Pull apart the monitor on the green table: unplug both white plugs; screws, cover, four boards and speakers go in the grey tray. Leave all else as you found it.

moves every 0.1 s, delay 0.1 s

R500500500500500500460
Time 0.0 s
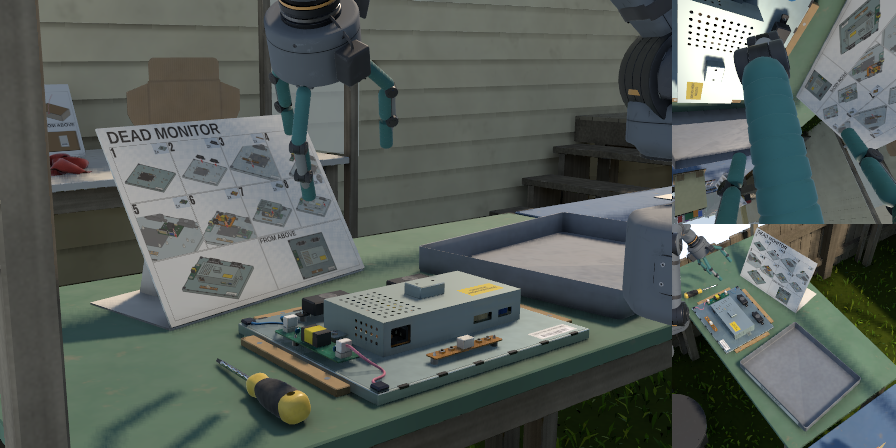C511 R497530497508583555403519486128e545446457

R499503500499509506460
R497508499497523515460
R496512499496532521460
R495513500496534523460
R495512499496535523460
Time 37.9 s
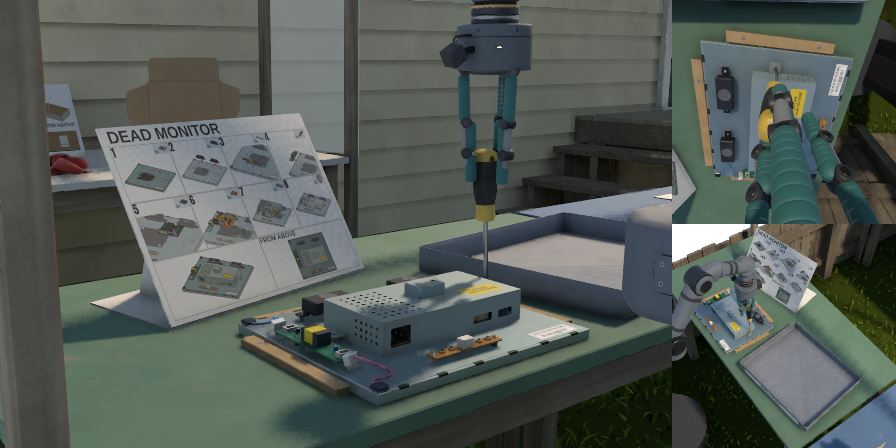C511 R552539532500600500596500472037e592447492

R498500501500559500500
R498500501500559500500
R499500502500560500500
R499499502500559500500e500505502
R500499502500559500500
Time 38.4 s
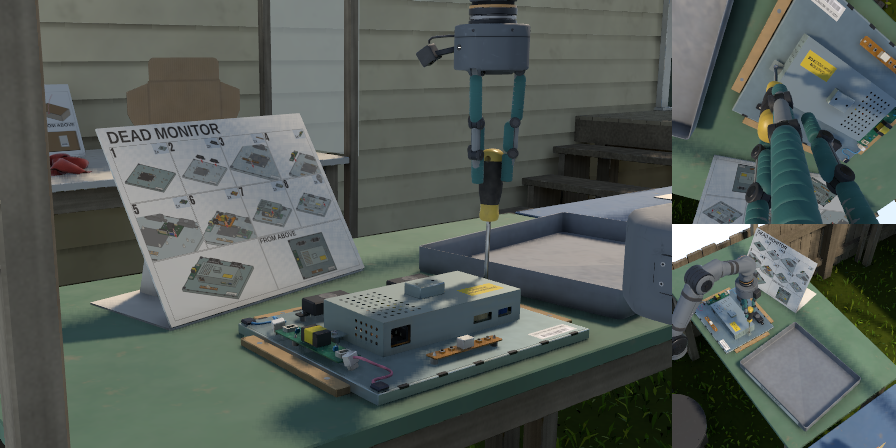C511 R551539533500600500515500401037e591448493

R501500502500558500500
R500500502500559500500
R500500502500555500500
R500500501500534500500
hold
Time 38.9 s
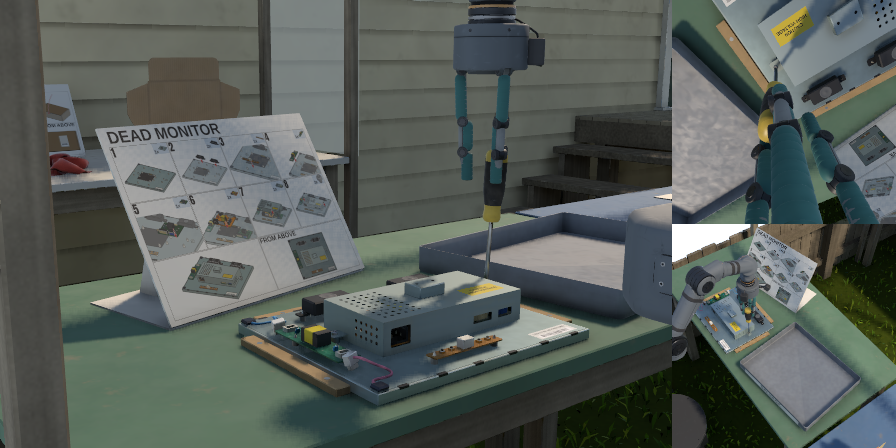C511 R551539534500600500422500437037e591449493

hold
R500499500500500500500
R500500500
R500504500500501500500
R500507499500497500500
R500505499500475500500
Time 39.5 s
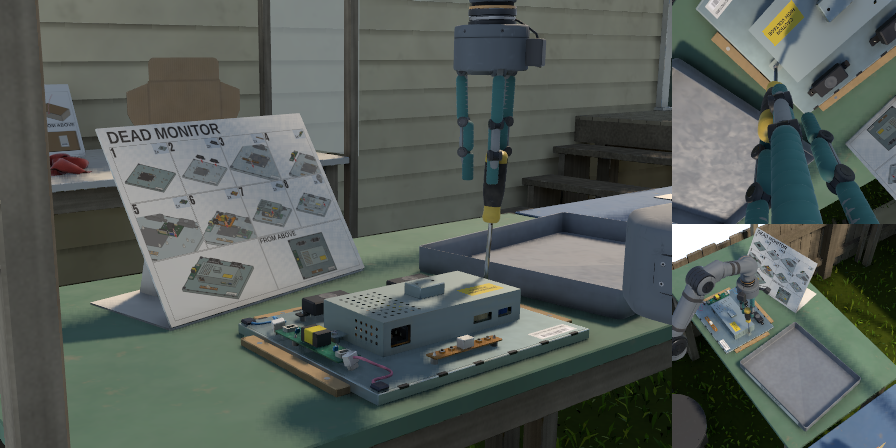C511 R551540534500600500420500440037e591449494

R499502498500453500500
R499502498500443500500
R500502498500441500500
R501502498500441500500
R501502498500440500500e502502499
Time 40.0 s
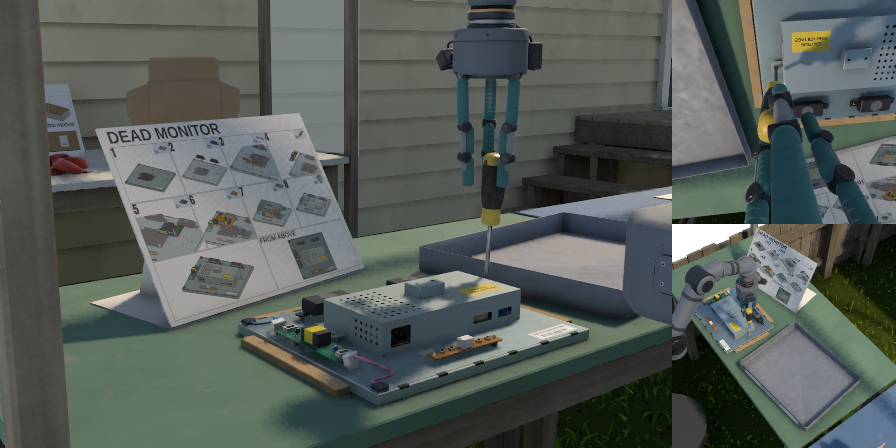C511 R551541533500600500498500400037e590448493

R501502499500440500500
R502502499500440500500
R502502499500441500500
R502502499500440499500
R502502500500440499500
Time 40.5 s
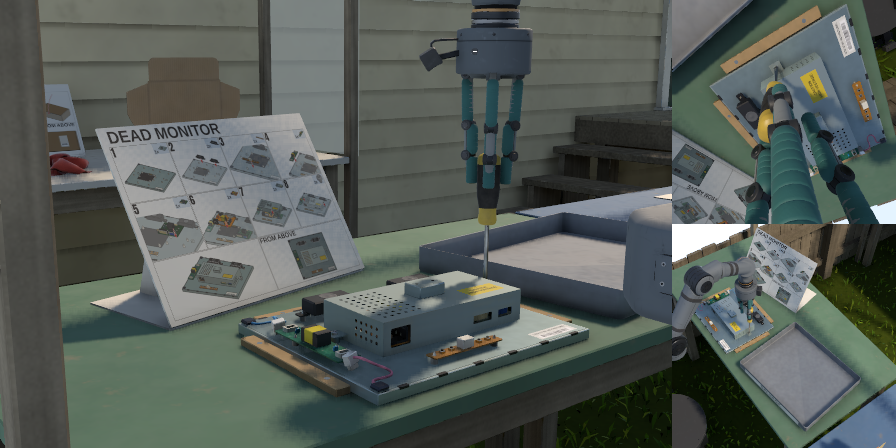C511 R552541532500600500589500455037e591447492

R502502501500440500500
R503502501500441500500
R502502501500440500500
R501502502500440499500e501504501
R501502502500441499500
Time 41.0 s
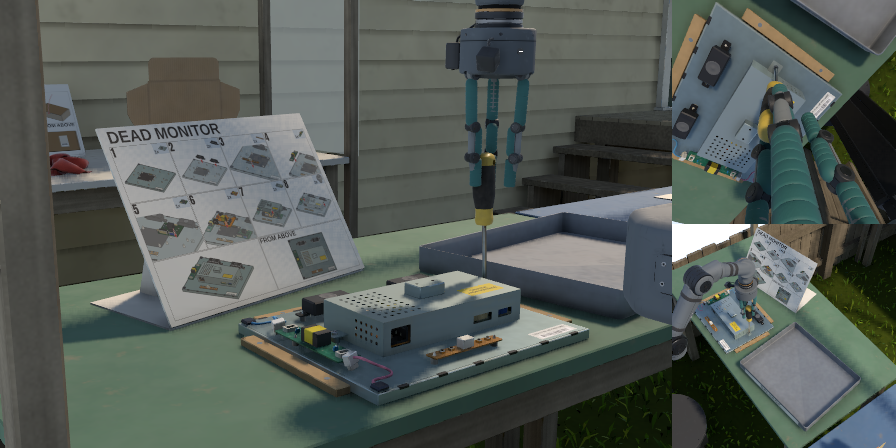C511 R553541533499600500579500561037e592447492

R501502502500441500500
R501502503500440500500
R500502503500441499500
R499502502501441499500
R499502502501441500500
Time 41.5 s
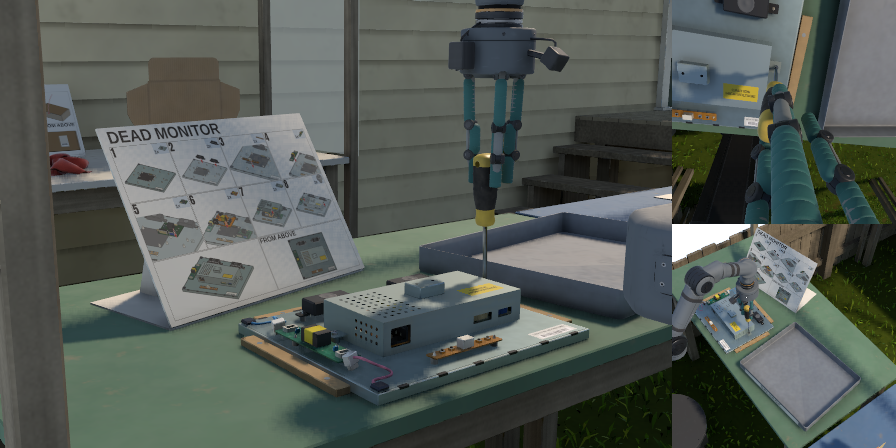C511 R553541534500600500480500598037e591447493

R499502502500444500500
R499502501500465500500
R500502500500488500500
R500502500
hold
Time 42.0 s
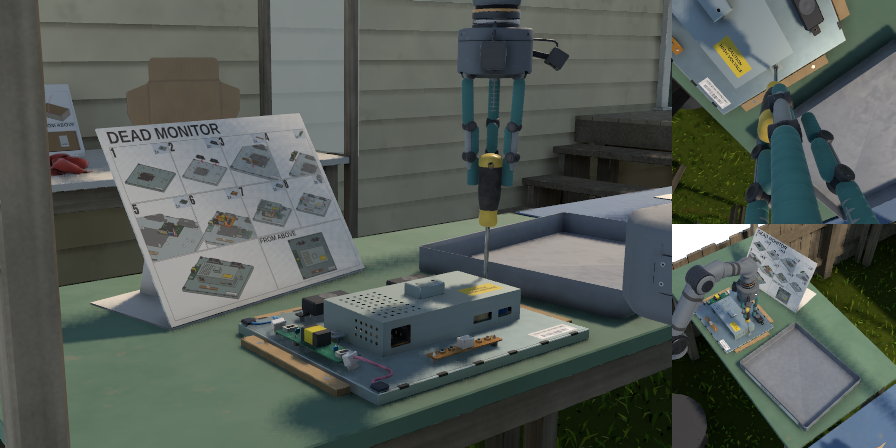C511 R553540534500600500425500567037e591447493

hold
R501498500500524500500
R501495499500549500500e505501497
R501495498500558500500
R501498497500558500500
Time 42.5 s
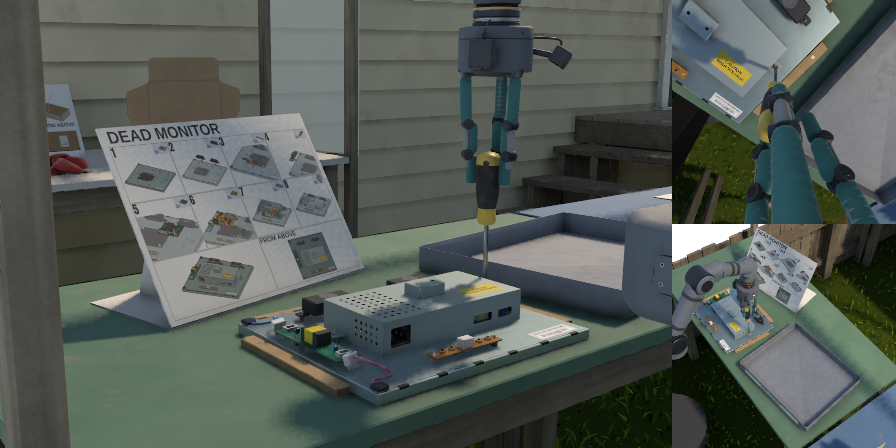C511 R553539534500600500464500593037e592448493

R500500498500559500500
R500500498500559500500
R500500498500559501500
R499500498500558501500
R499500499499559500500
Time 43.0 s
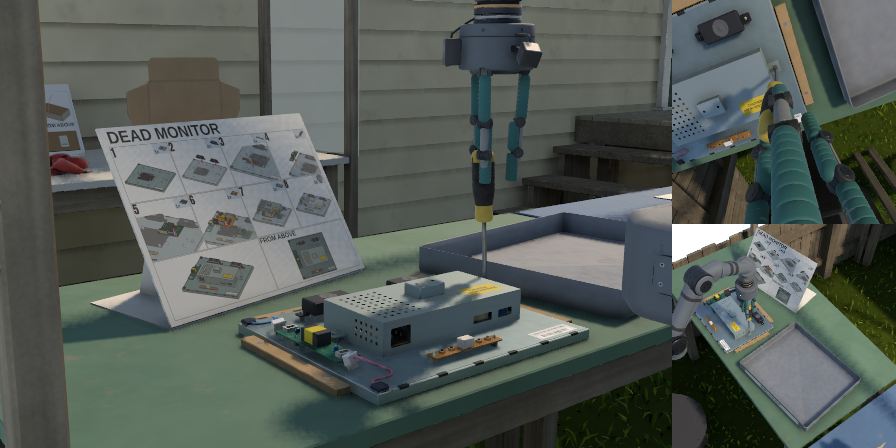C511 R553539533500600500568500573037e592447492

R498500500499559500500e500503501
R498500500500559500500
R499499499501558500500
R498499500501558501500
R498500500500559500500
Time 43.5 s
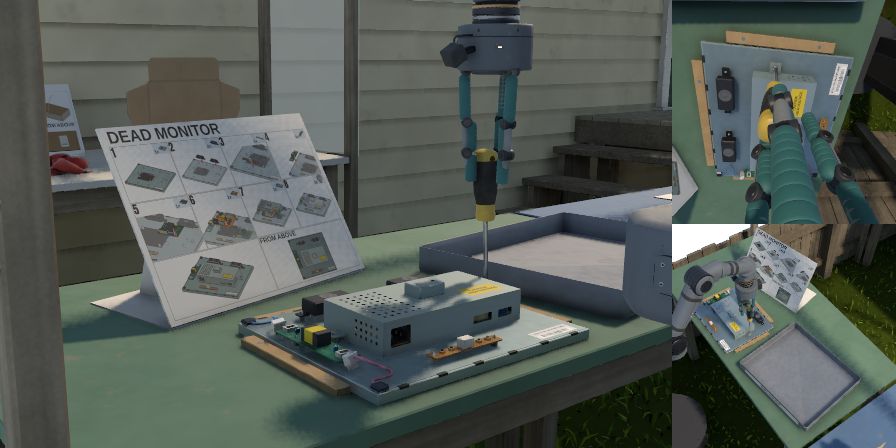C511 R552539533500600500596500471037e591447492

R498500501499559500500
R498500501500559500500e500504501
R499500501501559500500
R500499501501559500500
R500499502500558501500
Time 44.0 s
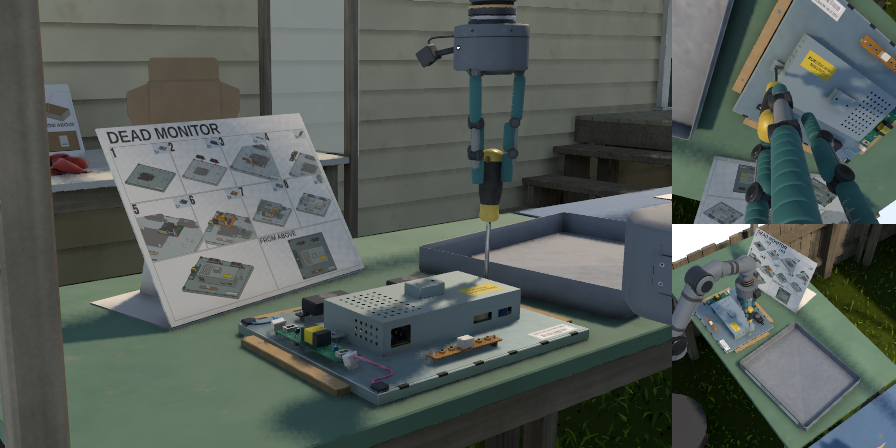C511 R551539533500600500516500401037e591448492

R499500502500559500500
R500500502500559500500
R501500502500555500500
R501500501500534500500
R500500500500512500500
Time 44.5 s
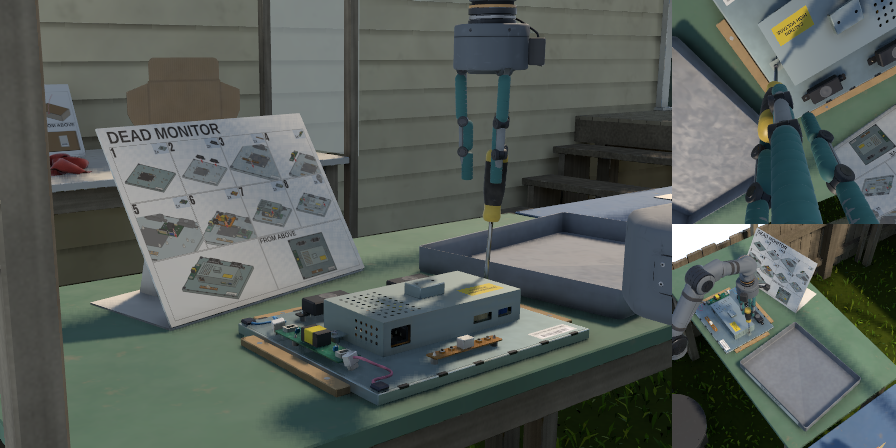C511 R552539534500600500422500437037e591448493

hold
hold
R500503500
R500507500499496500500
R500506499499475500500
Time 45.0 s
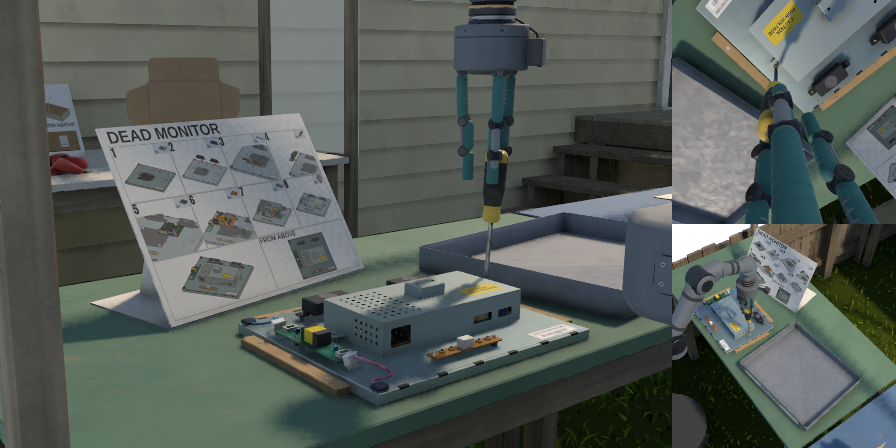C511 R551540534500600500420500440037e590448494

R500502498500453500500e501504500
R500502497501443500500
R501502498500441500500
R501502498500441499500
R500502499500440499500
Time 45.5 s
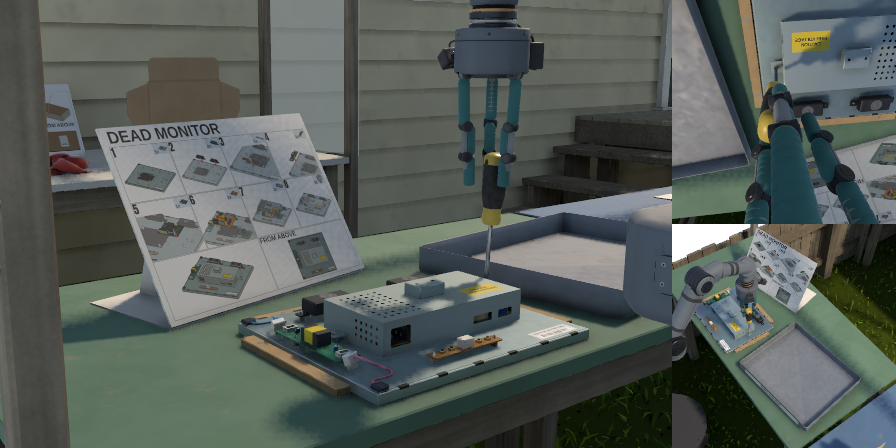C511 R551540533500600500499500400037e591448493

R501502499500440499500
R502502499500441500500
R503502499500441500500
R502502500500440500500
R502502500500440499500
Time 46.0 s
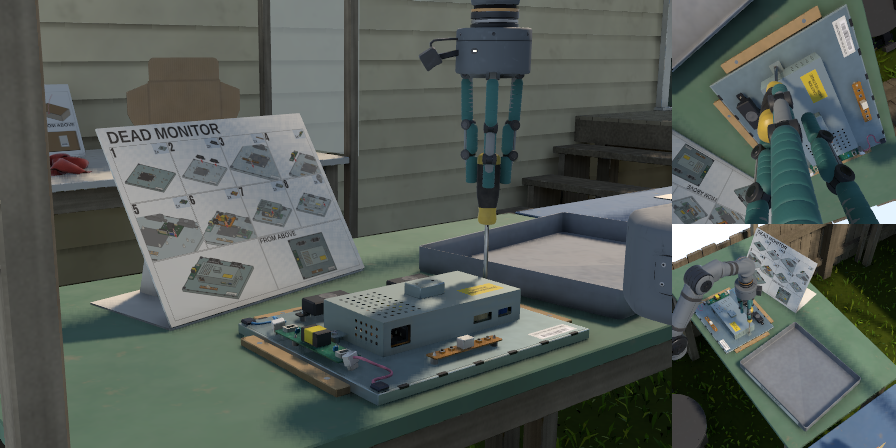C511 R552540532499600500589501455037e591447492

R502502501500441499500e502503500
R502502501500441499500
R503502501500440500500
R502502502500440500500
R501502502500440499500
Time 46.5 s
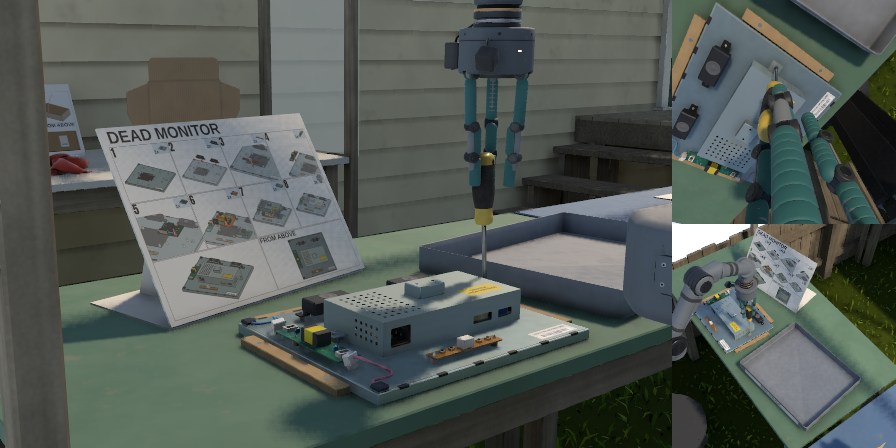C511 R553540533499600500579501561037e592447492

R500502502501440499500
R500502502501441500500
R500502502500441500500
R499502502500440500500
R498502502500441499500
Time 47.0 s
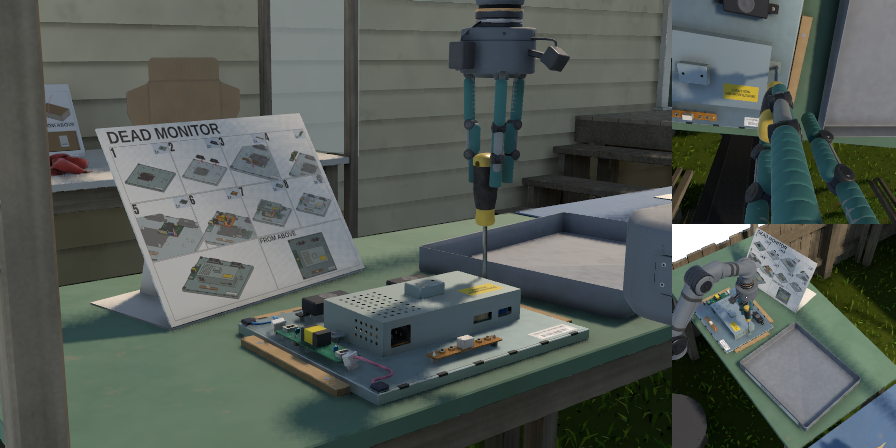C511 R553540534499600500479500598037e591447493

R498502501500445500500e500505502
R499502501500465500500
hold
hold
R500502500500499500500
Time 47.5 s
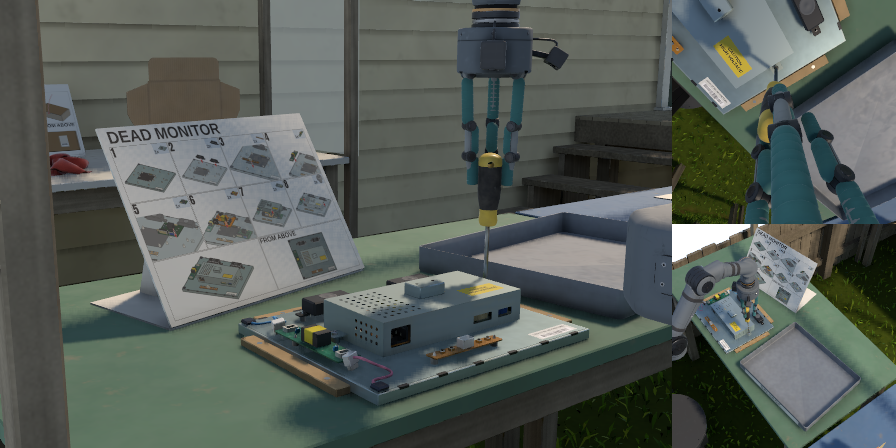C511 R553540534500600500425500567037e591448494

hold
hold
R501499499500525500500
R501495499500550500500
R501495499500558500500
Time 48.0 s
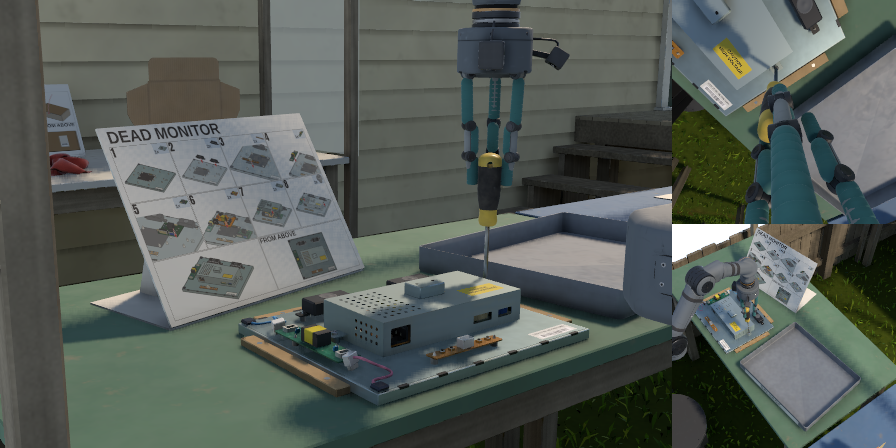C511 R553540534500600500444500583037e591448493

R501497498500559500500
R500500498500558500500
R500500498500558501500
R500500498500559501500e502501499
R500499499500559500500
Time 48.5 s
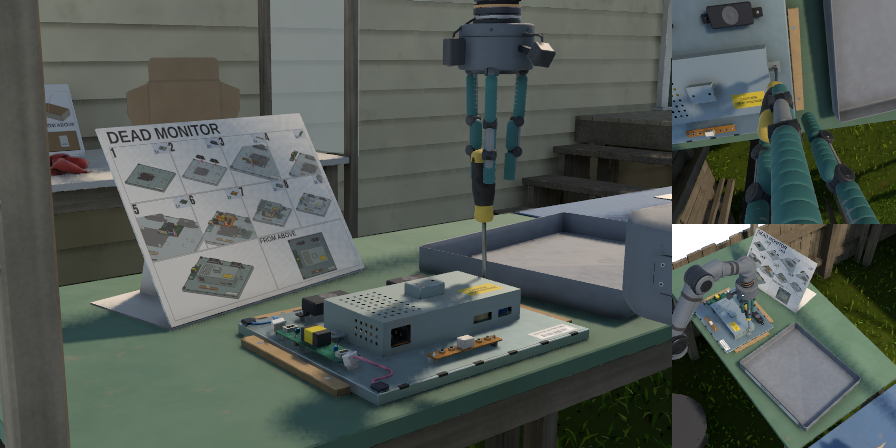C511 R553539533500600500550500587037e592447492

R499499499500558500500
R498500499500558500500
R498500499500559500500
R499500499500559501500e502502500
R499500500500559501500
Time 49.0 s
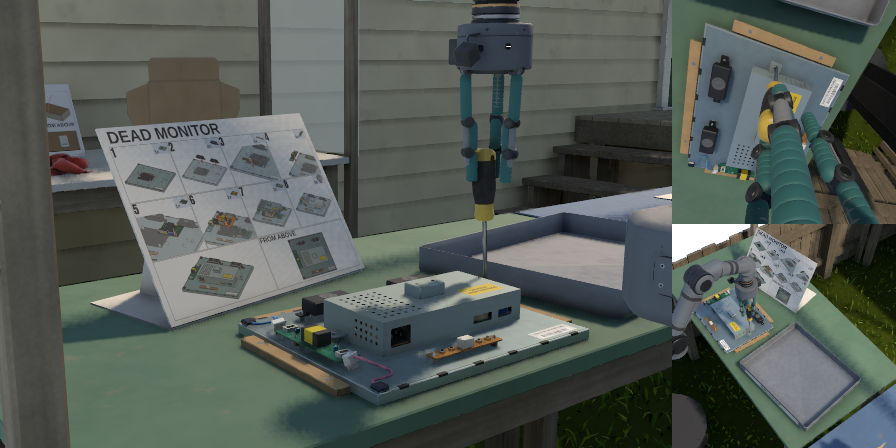C511 R552539533500600500600500493037e591447492

R499500500500558500500
R498500501500558500500
R497500501500559500500
R499499501501559500500
R500499502501559500500e500503501
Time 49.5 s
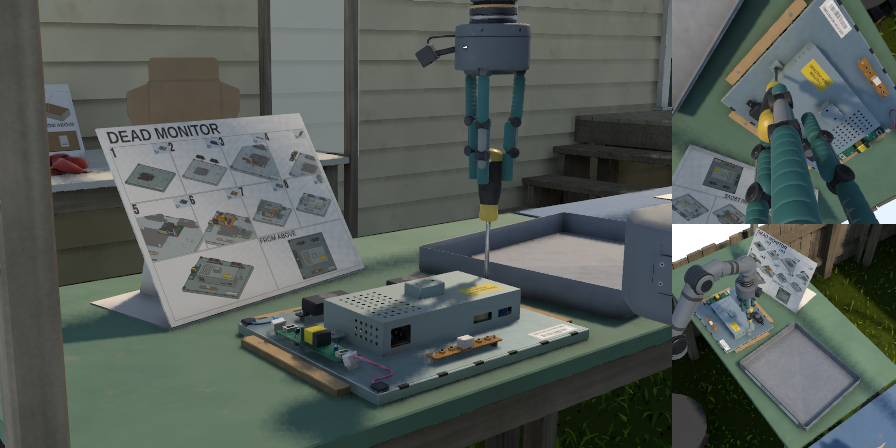C511 R551539533500600500538500407037e590447492

R500500502500559500500
R500500502500559500500
R500500502500559500500
R500500501500555500500
R501500500500534500500
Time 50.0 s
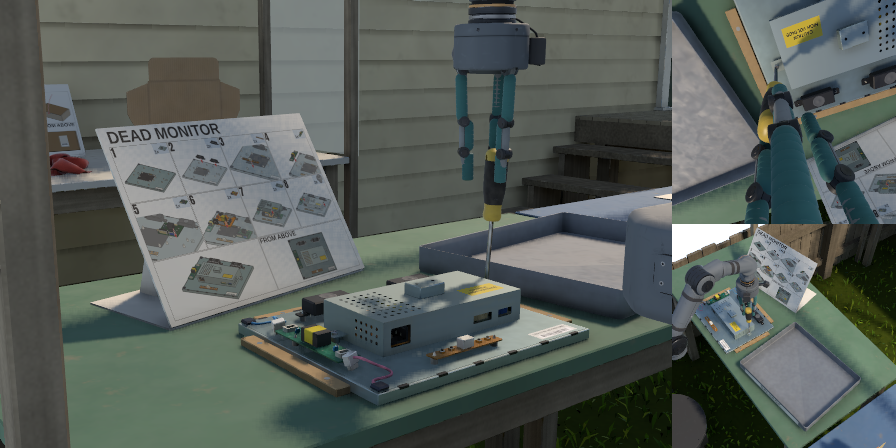C511 R551539534500600500433500425037e591448493

R501500500500512500500
R500499500500502500500
hold
R500500500
R500504500500500500500
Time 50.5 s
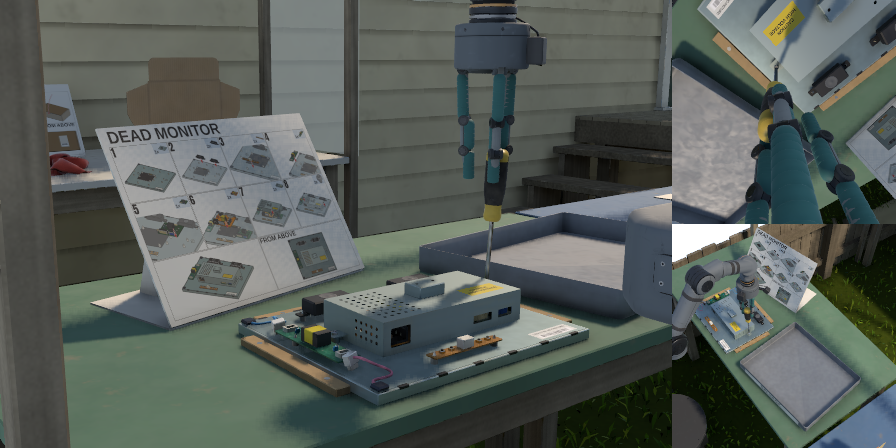C511 R552539534500600500420500440037e591448493

R499507500500496500500
R499505499500476500500
R499502498500453500500
R500502498500443500500e501504500
R500502499500441500500
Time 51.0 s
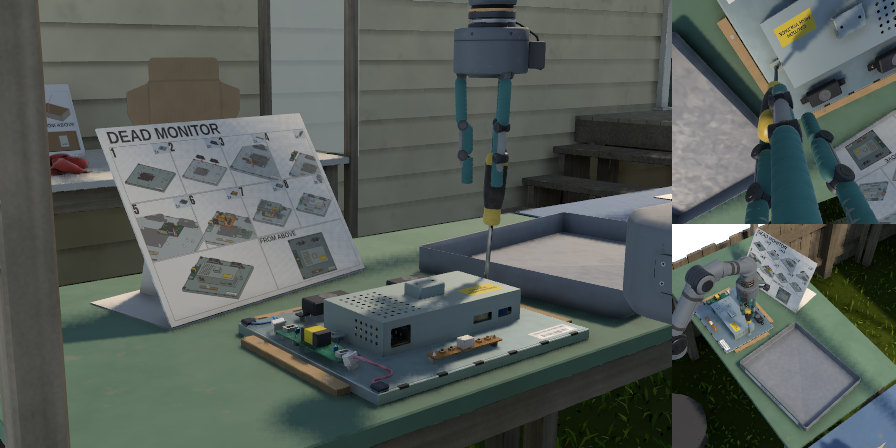C511 R551540534500600500455500410037e590448493

R501502498500440500500
R501502498500440500500
R501502499500441500500
R501502500499440500500
R502502500500440500500
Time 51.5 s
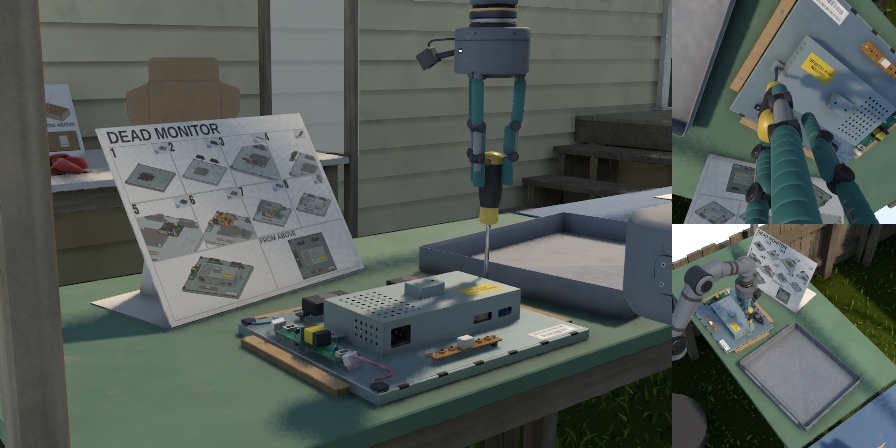C511 R552540533500600500561500421037e591448493

R502503499500441500500
R502503500500441499500
R501502501500441499500
R502502501500440499500
R502503501500440500500e503503500
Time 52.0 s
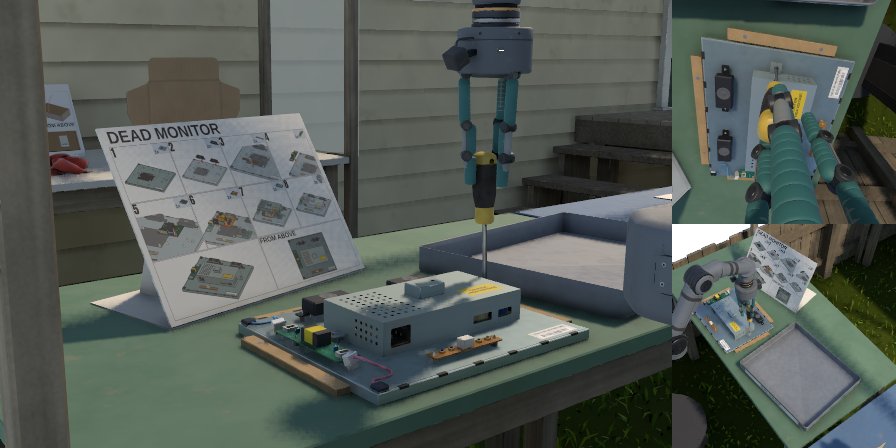C511 R552540533500600500598500520037e591447492

R502503501500441500500
R502502502500440500500
R500502502500440499500
R500502502500440499500
R500502502500440500500
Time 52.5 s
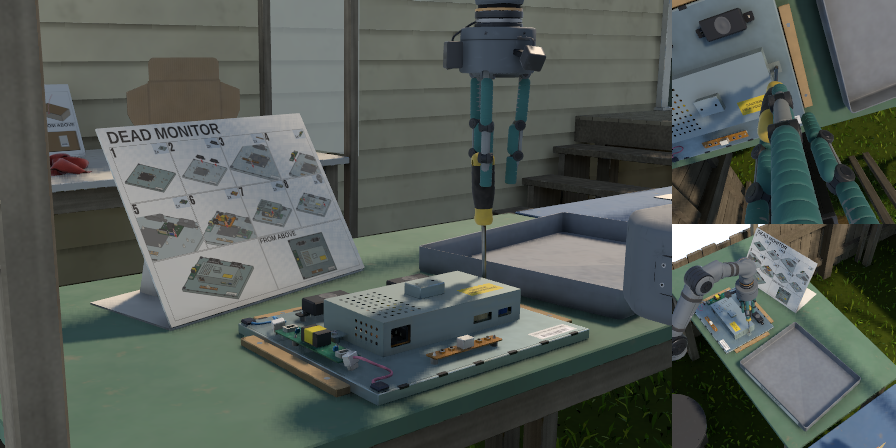C511 R553540533500600500525500597037e591447493

R500502502500440500500
R499502502501441500500
R499502501501445500500
R499502501500465500500
R499502501500487500500
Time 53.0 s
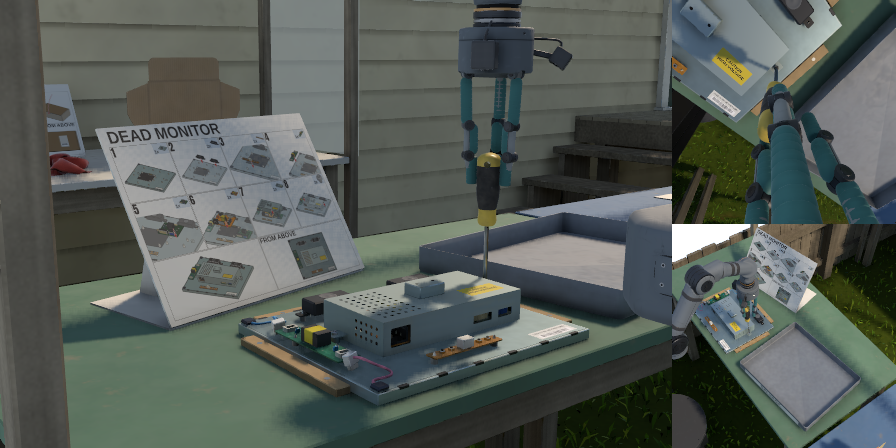C511 R553540534500600500429500570037e591447493

hold
hold
R500485500
R499469499500502500500
R492464493500518501500e503493491
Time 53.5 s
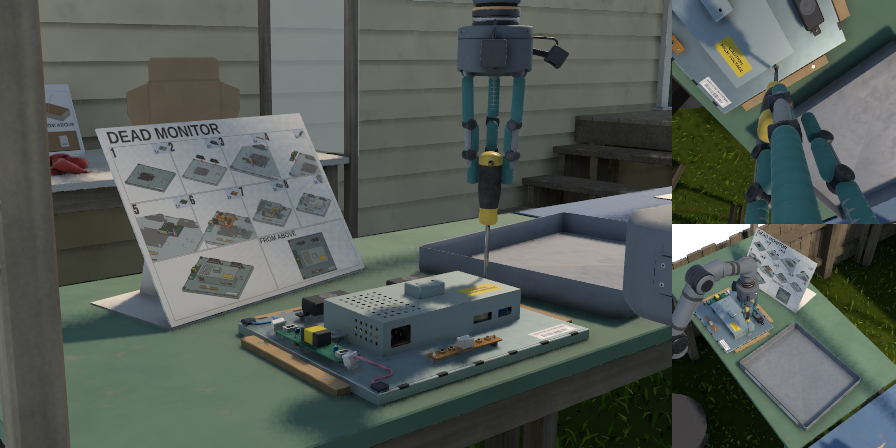C511 R552536534499600500425500567037e592445492

R483470486500536503500
R477482481499547504500
R474493479498553504500
R473498479499556504500
R475499479499557505500
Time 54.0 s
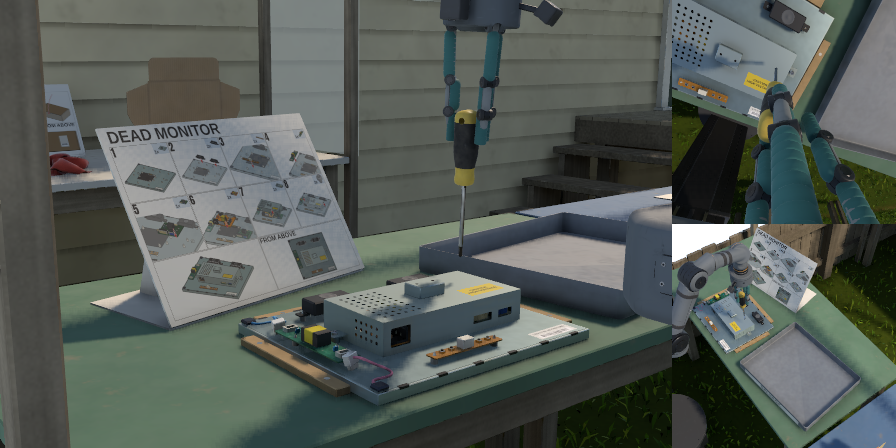C511 R542525526494600502494498600037e590442485

R475498479499557505500
R474498479499557505500
R472499478498556504500e488502490
R472499478498556504500e484505492
R470500477498557503500
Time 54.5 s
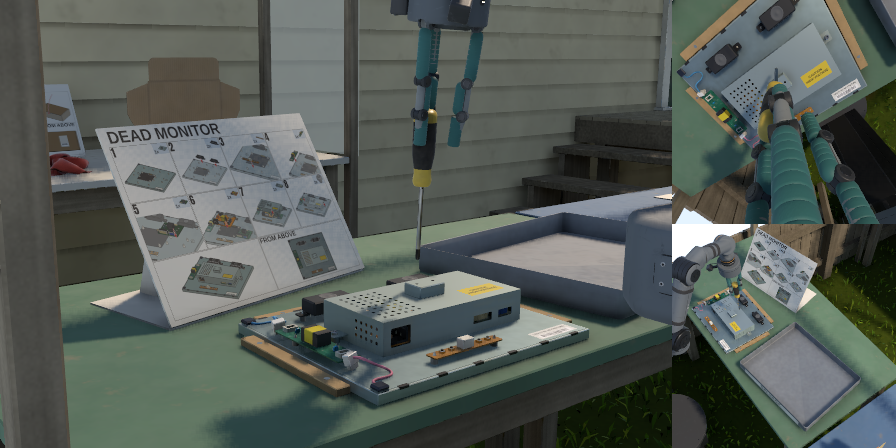C511 R527525514492599508585502553037e584442479

R466501476497557503500
R461502475495556502500
R459504473494556501500
R460506473494553500500
R463510475494548500500
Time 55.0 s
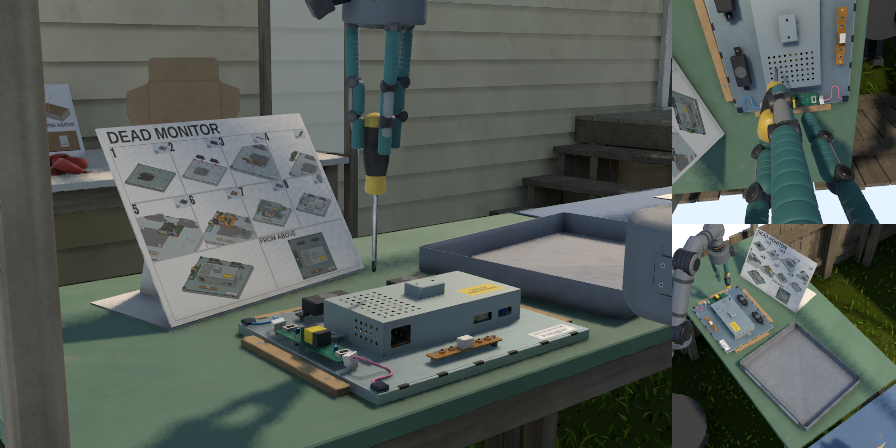C511 R508526500499600505587504451037e562448477

R474517483496534500500
R487524492498518501500
R496526498499507502500e498512503
R500523500
R501513500
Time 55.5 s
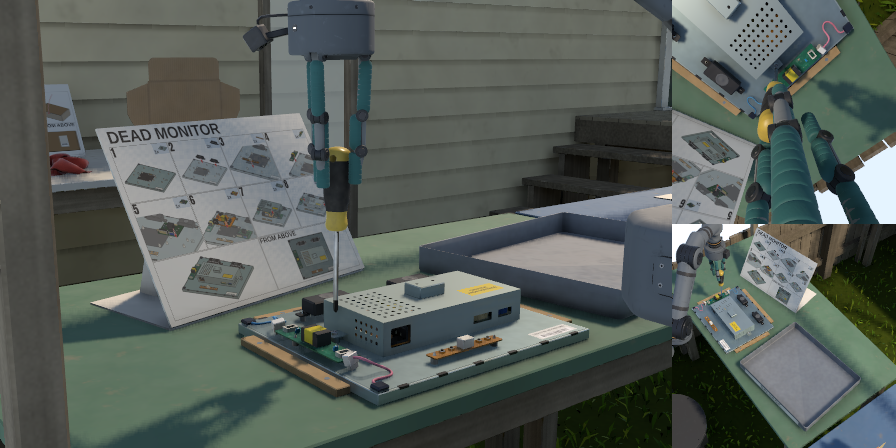C511 R498537493500600500558500419037e554455478

R500504500500500500500
hold
hold
R500502500
R500505500
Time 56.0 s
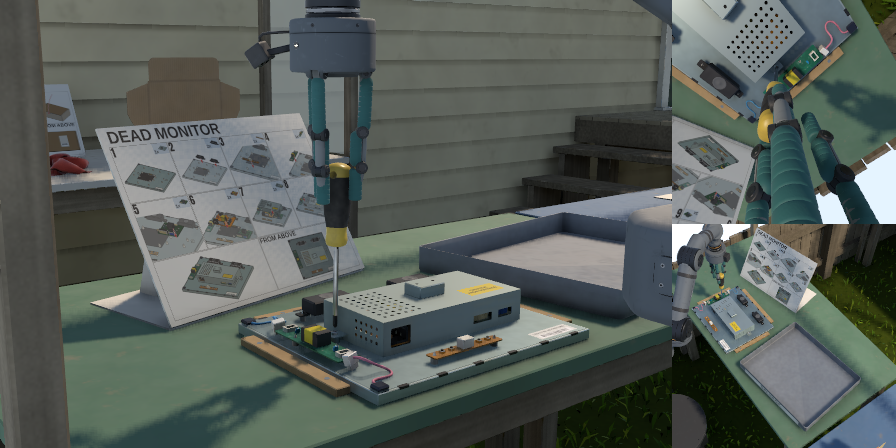C511 R498539493500600500558500418037e554455478

R500506500
R500505500
R500503500
R500503500
hold
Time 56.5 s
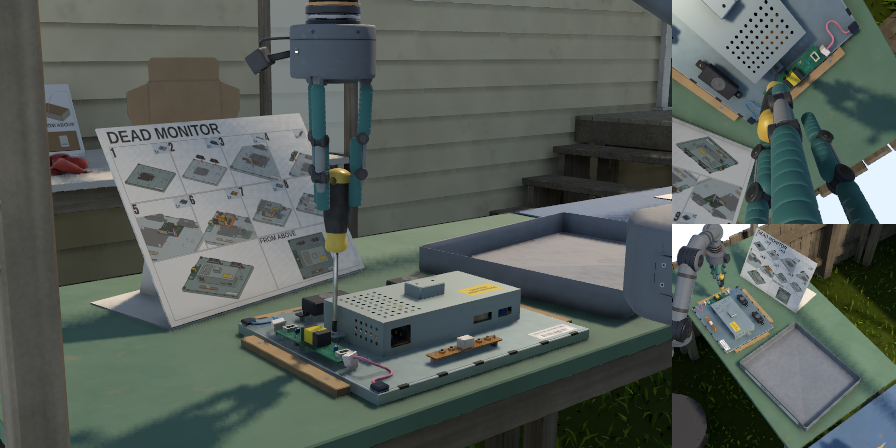C511 R498541493500600500558500419037e554456478

hold
R501503500500476499500
R502503499500451499500
R502503500500441499500
R502503500500441499500
R502503501500441499500
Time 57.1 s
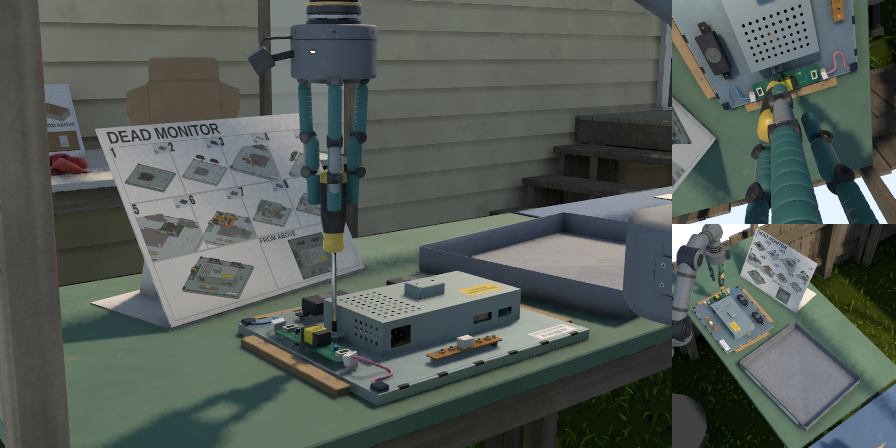C511 R498541493500600500597500475037e554454477

R502503501500441500500
R501502501500440500500e501501501
R501502501501440499500
R501502502501441499500
R501502502500441500500
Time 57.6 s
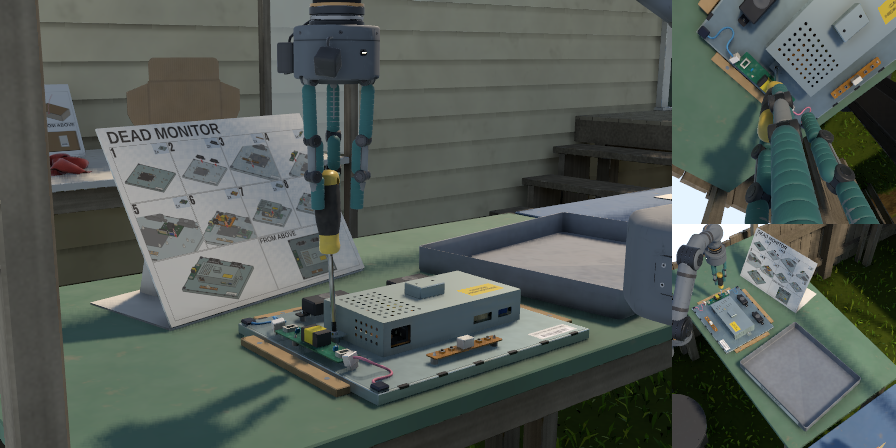C511 R499541493500600500565500576037e555453478

R500502502500441500500
R499502502501441500500
R499502502501441500500
R498502501501440500500
R498502501501441500500e498502500
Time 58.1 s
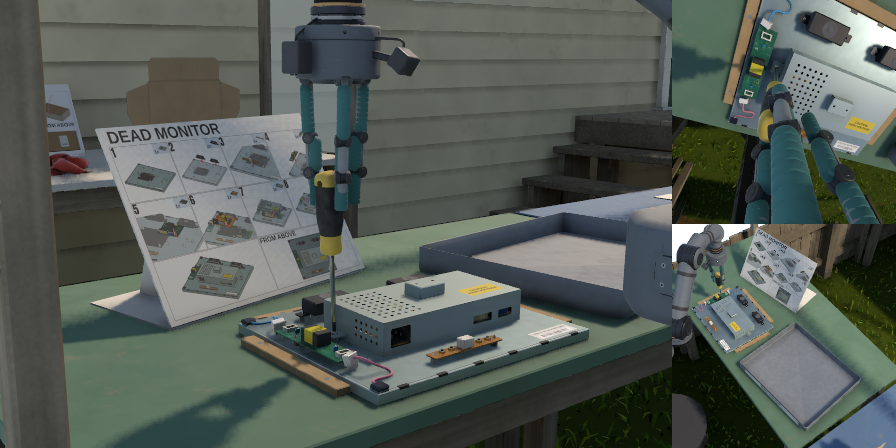C511 R499541494500600500461500592037e554452478

R498502501500440500500
R498502501500441500500
R498502500500445500500
R499502499500465500500
hold
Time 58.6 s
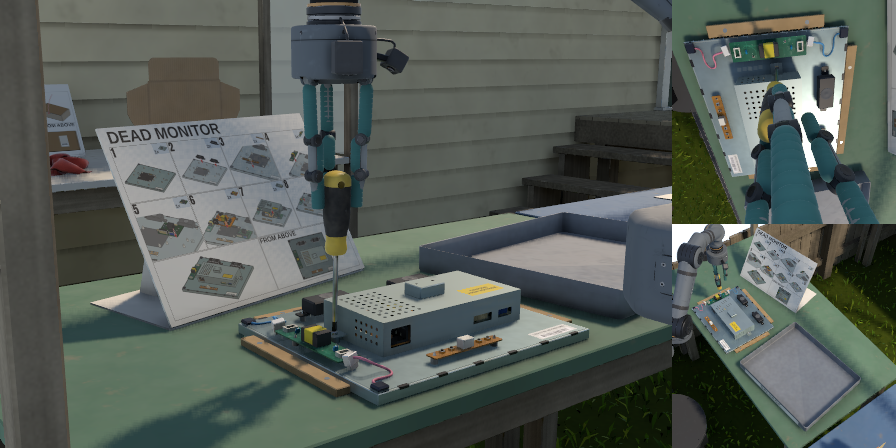C511 R498541494500600500401500511037e553452478

R500502500500498501500
hold
hold
R500498500500525500500
R501495499500550500500
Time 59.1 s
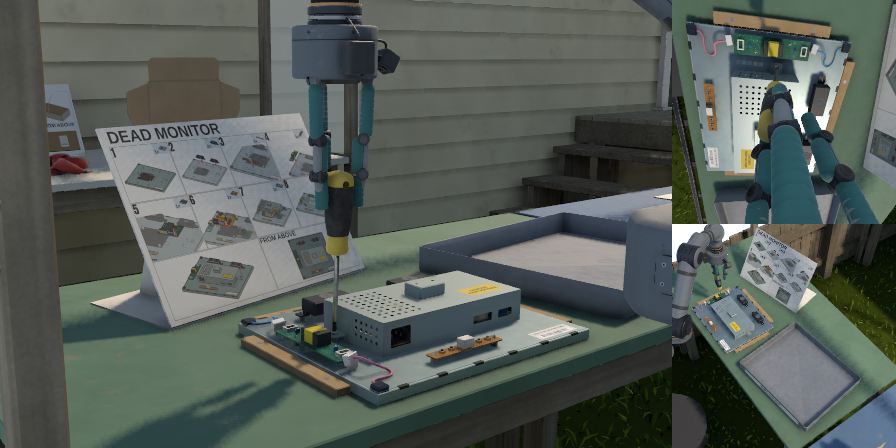C511 R498541494500600500401500511037e553452478

R501495499500558500500e504502500
R502497499500558500500
R502499499499558500500
R500500499499558501500
R500501499500559500500
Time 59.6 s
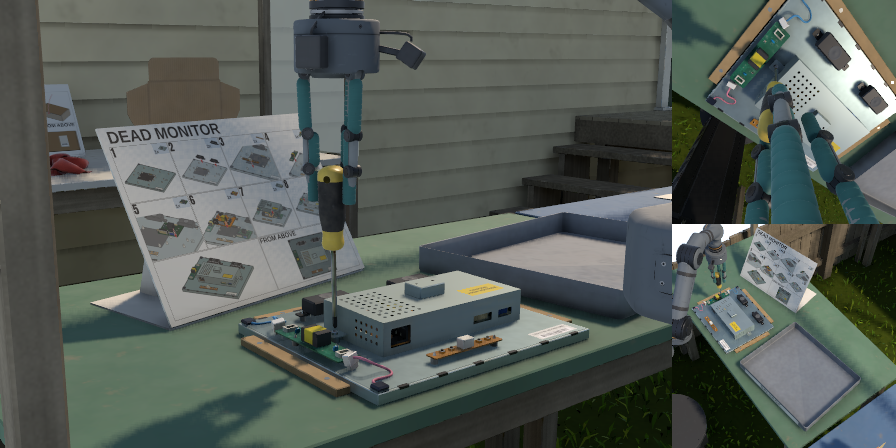C511 R499539494500600500465500594037e555452478

R500500498500559500500
R500499499500559500500
R500499499500559500500
R499500499500559501500e501503500
R499500498500559501500
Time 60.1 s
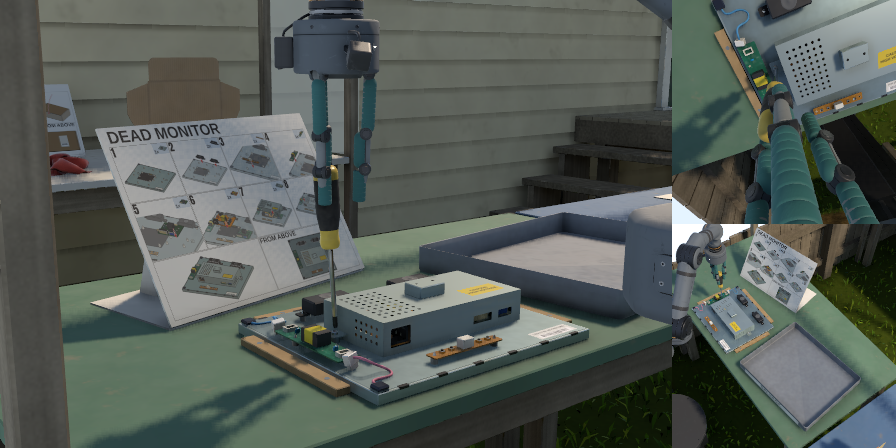C511 R499539493500600500569500572037e554453477

R500500499500558500500
R498499500500559500500
R498500500500559500500
R499500500500559501500e500504501
R499500500500559501500
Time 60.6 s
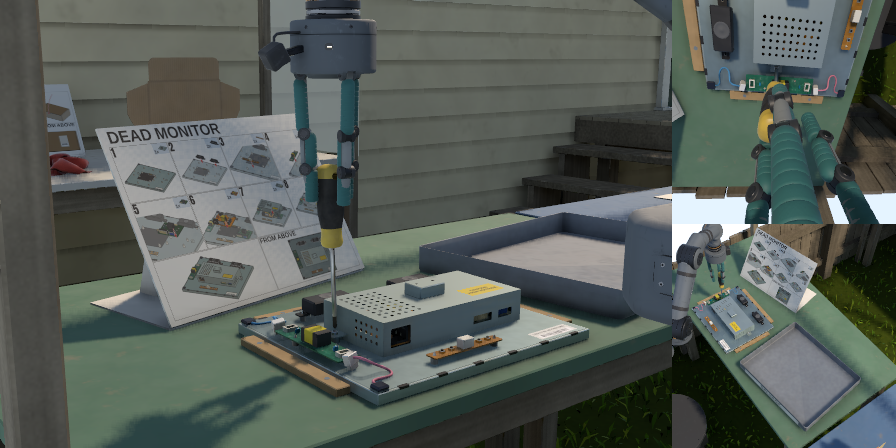C511 R498540493501600500595500470037e554454477

R499499501500559500500
R499500501500559500500
R499501501500558500500e501504501
R500500501500558500500
R500499501500555500500
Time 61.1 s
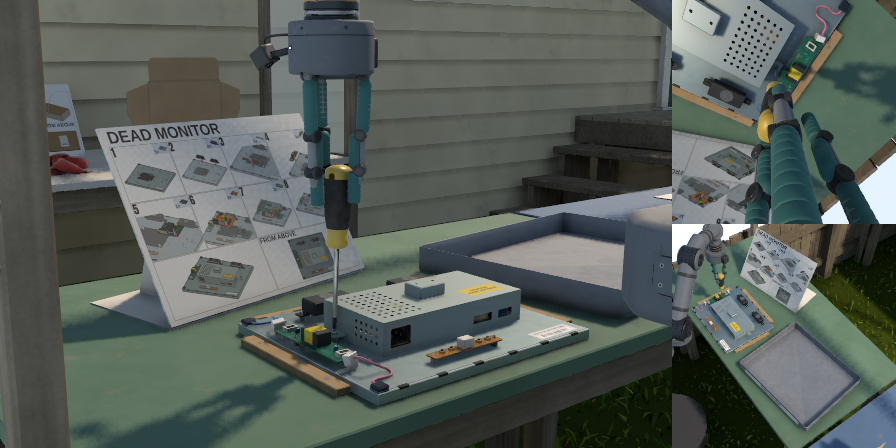C511 R498540493500600500515500401037e554456478

R500500501500535500500
R500500500500512500500
hold
hold
R500504500
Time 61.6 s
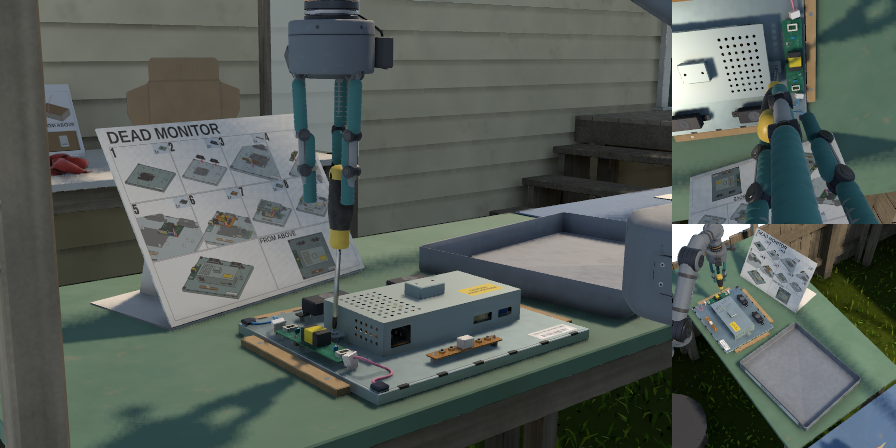C511 R498540494500600500472500404037e554456478

R500507500500496500500
R500505499500475500500
R500502498500453500500
R500502498500443500500
R500502499500441500500e500501500
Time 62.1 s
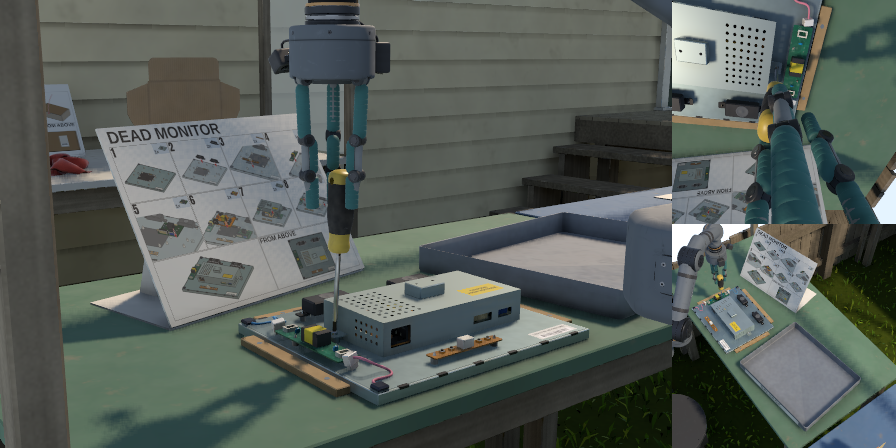C511 R498541493500600501519501402037e554455478

R501502499499440499500
R501502499499441500500
R502502499500440500500
R501502499500440499500
R501502500500440499500
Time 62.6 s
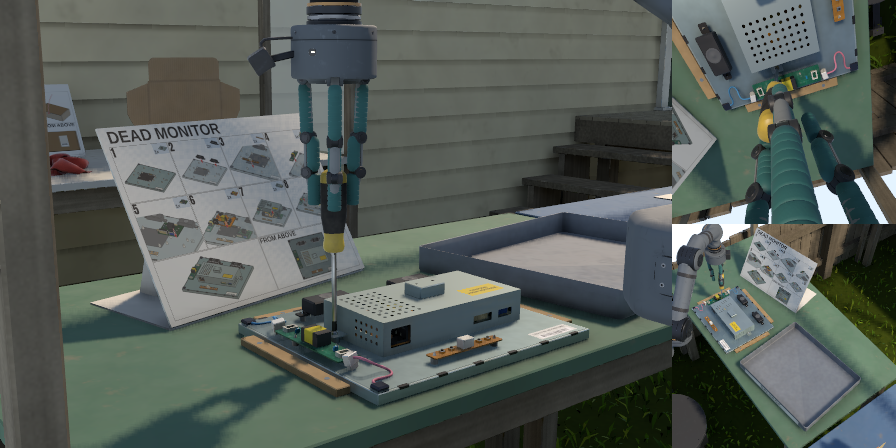C511 R498541493500600501597501475037e554454477

R501502501500441499500
R502502501500441500500
R501502501500441500500
R501502502500441499500e500504502
R500502502500440499500
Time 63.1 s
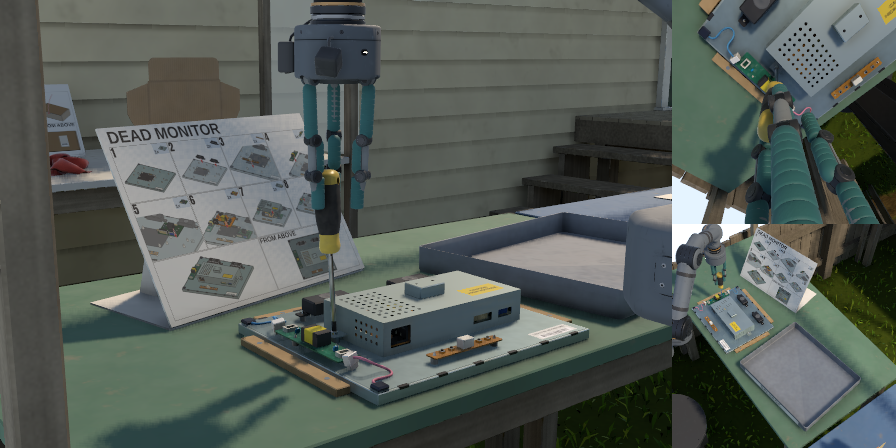C511 R499541493499600500565500576037e555453477

R501502502500440500500
R500502501500440500500
R499502501501441499500
R498502501501441499500
R499502501500440500500
